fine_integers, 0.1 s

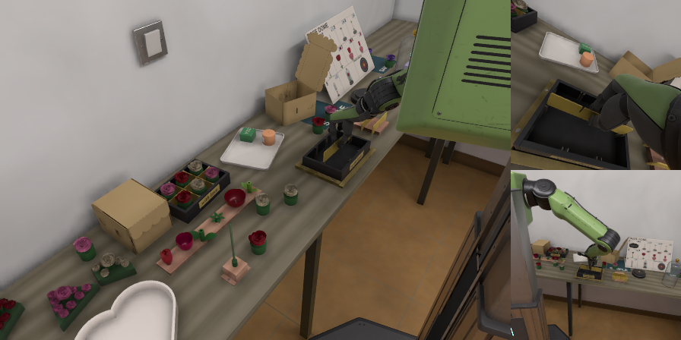R 281 -413 60, 4 5 -100, 92 -40 1, 0, tips 15 39 124, 24 50 126, 7 53 125, -10 43 56. Base. Camera 126 528 723, 32 -70 -63, -92 -39 -4
28052,-41273,6010,-26108,-17035,-942,0,1523,3918,12448,2428,5015,12571,657,5318,12534,-1025,4275,5592,0,0,0

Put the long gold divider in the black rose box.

28029,-41111,5787,-26220,-17128,-720,0,1853,5119,12044,2208,4356,12306,571,4870,12376,-1022,4237,5612,0,0,0
